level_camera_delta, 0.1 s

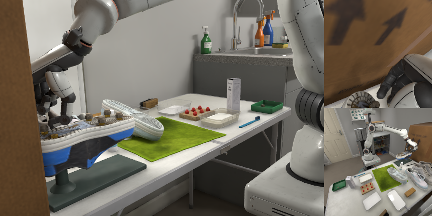R -271 211 682, -3 100 -1, -99 -3 10, 9, tips 24 45 155, 25 88 156, 9 62 105, -14 57 93, -30 56 83. Base. Camera 1072, -1 24 97, 100 3 0

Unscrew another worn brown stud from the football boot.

R501503500502525500499t500500500i500499500m500500500r500500500l501499501 B500500500
